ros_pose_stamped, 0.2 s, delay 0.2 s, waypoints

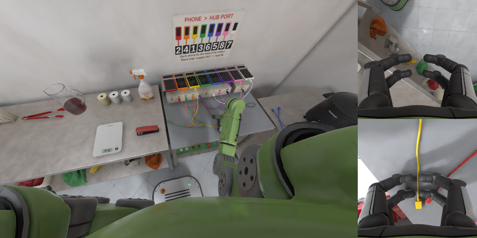R 418 -378 -1, 0 0 -100, 94 -33 0, 7, tips 18 -13 128, 18 10 127, -18 10 127, -18 -11 127. L 176 555 103, 0 0 -100, -71 71 0, 21, tips 18 18 131, 18 -18 130, -18 -19 130, -18 19 131. Base. Camera 100 -13 739, 52 -11 -85, -20 -98 0
right_pose: {position: {x: 0.4183, y: -0.3781, z: -0.0014}, orientation: {x: -0.817, y: -0.577, z: 0.002, w: 0.001}}
right_gripper: {position: 0.0073}
right_thumb: {thumb_x: 0.0182, thumb_y: -0.0128, thumb_z: 0.1279}
right_index: {index_x: 0.0184, index_y: 0.0105, index_z: 0.1269}
right_middle: {middle_x: -0.0184, middle_y: 0.0105, middle_z: 0.1269}
right_ring: {ring_x: -0.0184, ring_y: -0.0112, ring_z: 0.1267}
left_pose: {position: {x: 0.1759, y: 0.5550, z: 0.1033}, orientation: {x: -0.384, y: 0.923, z: 0.001, w: 0.001}}
left_gripper: {position: 0.0208}
left_thumb: {thumb_x: 0.0184, thumb_y: 0.0185, thumb_z: 0.1307}
left_index: {index_x: 0.0184, index_y: -0.0184, index_z: 0.1303}
left_middle: {middle_x: -0.0184, middle_y: -0.0188, middle_z: 0.1303}
left_ring: {ring_x: -0.0184, ring_y: 0.0187, ring_z: 0.1306}
base: {forward: 0.0000, left: 0.0000, turn_left: 0.000}

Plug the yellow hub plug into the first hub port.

right_pose: {position: {x: 0.4185, y: -0.3787, z: -0.0033}, orientation: {x: -0.817, y: -0.576, z: 0.000, w: 0.000}}
right_gripper: {position: 0.0000}
right_thumb: {thumb_x: 0.0182, thumb_y: -0.0085, thumb_z: 0.1305}
right_index: {index_x: 0.0184, index_y: 0.0061, index_z: 0.1305}
right_middle: {middle_x: -0.0184, middle_y: 0.0061, middle_z: 0.1306}
right_ring: {ring_x: -0.0184, ring_y: -0.0072, ring_z: 0.1304}
left_pose: {position: {x: 0.1753, y: 0.5551, z: 0.1033}, orientation: {x: -0.384, y: 0.923, z: 0.000, w: 0.001}}
left_gripper: {position: 0.0204}
left_thumb: {thumb_x: 0.0184, thumb_y: 0.0177, thumb_z: 0.1301}
left_index: {index_x: 0.0184, index_y: -0.0185, index_z: 0.1302}
left_middle: {middle_x: -0.0184, middle_y: -0.0191, middle_z: 0.1302}
left_ring: {ring_x: -0.0184, ring_y: 0.0195, ring_z: 0.1304}
base: {forward: -0.0001, left: 0.0003, turn_left: 0.000}
